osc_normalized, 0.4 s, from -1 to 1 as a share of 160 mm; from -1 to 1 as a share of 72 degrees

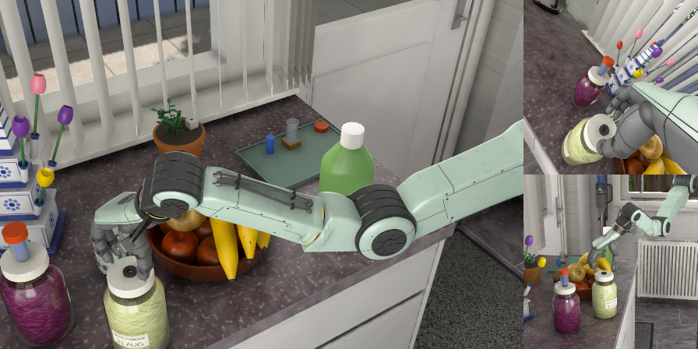R 380 728 229, 0 0 -100, 91 42 0, 57, tips 20 18 149, 31 94 150, 8 94 150, -13 48 80. Base. Camera -345 861 993, 68 -37 -63, -46 -89 2

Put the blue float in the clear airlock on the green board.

[0.006, -0.003, 0.014, 0.000, 0.000, 0.000, 0.04, 0.001, 0.012, 0.000, 0.000, -0.013, 0.003, 0.005, -0.017, 0.000, 0.000, 0.000, 0.000, 0.000, 0.000, 0.000]
